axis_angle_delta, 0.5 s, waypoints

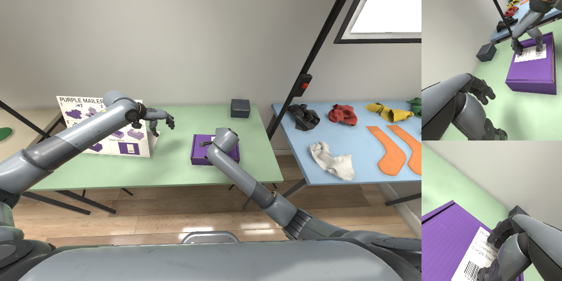R 548 -55 92, 8 0 -100, 99 -6 8, 48, tips 17 13 124, 26 77 124, 6 77 125, -15 77 121. L 573 207 174, -1 0 -100, -67 74 1, 60, tips 17 -9 124, 27 -85 125, 6 -85 124, -16 -86 121. Base. Head -1 52. Camera 125 -2 661, 62 -2 -79, -2 -100 0

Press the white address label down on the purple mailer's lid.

right position: 0.0 -0.1 -0.4; rotation: -0.24 0.97 -0.02 1.2; gripper: 7.2; thumb: -0.1 -1.6 -0.1; index: 0.0 0.9 0.0; middle: 0.0 0.9 0.0; ring: 0.0 0.8 0.0
left position: 0.0 0.0 0.0; gripper: 6.0; thumb: 0.0 0.0 0.0; index: 0.0 0.0 0.0; middle: 0.0 0.0 0.0; ring: 0.0 0.0 0.0
base: 0.0 0.0 0.0
head: -0.2 0.0
